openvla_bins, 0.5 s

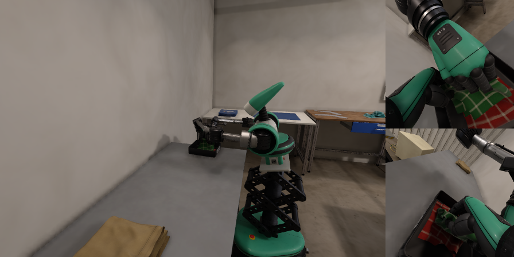R 168 128 1668, -4 99 14, -36 12 -93, 0, tips 15 43 122, 19 59 125, 4 58 125, -12 55 122, -27 55 110. L 82 117 1703, -4 98 18, -36 15 -92, 0, tips 16 -46 121, 22 -60 125, 4 -61 124, -12 -56 122, -27 -58 109. Base. Camera 681, -1 -96 -29

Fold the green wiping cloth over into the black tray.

130 134 135 125 128 129 0 128 128 128 128 128 128 128 128 128 128 128 128 128 128 128 129 135 136 128 128 128 0 128 128 128 128 128 128 128 128 128 128 128 128 128 128 128 128 128 128
